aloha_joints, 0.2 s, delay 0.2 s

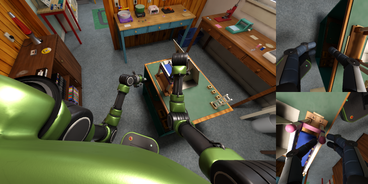R joints -17 28 101 -25 -97 -148, 621 -104 233, -2 1 -100, -91 42 2, 24, tips 0 -21 145, 12 20 146, -12 20 146. L joints -3 -2 118 30 -67 130, 556 143 141, 37 -3 -93, 61 -75 26, 34, tips 0 26 146, 12 -25 146, -12 -25 146. Torso joints 627. Base. Camera 97 20 835, 47 15 -87, 30 -96 0
[-0.057, -0.035, 2.064, 0.526, -1.168, 2.261, 0.27, 0.000, 0.026, 0.146, 0.012, -0.025, 0.146, -0.012, -0.025, 0.146, -0.294, 0.488, 1.757, -0.438, -1.694, -2.589, 0.19, 0.000, -0.021, 0.145, 0.012, 0.020, 0.146, -0.012, 0.020, 0.146, 0.627, 0.000, 0.000, 0.000]

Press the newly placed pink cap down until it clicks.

[-0.057, -0.035, 2.065, 0.525, -1.168, 2.261, 0.27, 0.000, 0.026, 0.146, 0.012, -0.024, 0.146, -0.012, -0.025, 0.146, -0.311, 0.494, 1.807, -0.425, -1.795, -2.597, 0.19, 0.000, -0.021, 0.145, 0.012, 0.020, 0.146, -0.012, 0.020, 0.146, 0.627, 0.000, 0.000, 0.000]
